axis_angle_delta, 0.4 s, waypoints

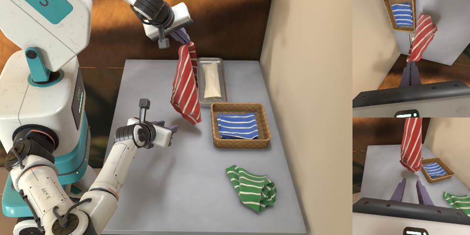R 413 -43 156, 42 69 -58, 85 -52 0, 36. L 486 128 373, 43 54 -72, -89 9 -46, 2. Base. Camera 357 -829 938, 8 72 -68, 99 -10 0

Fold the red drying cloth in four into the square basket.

right position: 0.0 0.0 0.0
left position: 0.2 -0.1 -0.1; rotation: -0.70 -0.25 0.67 15.5; gripper: 0.3
base: 0.0 0.0 0.0
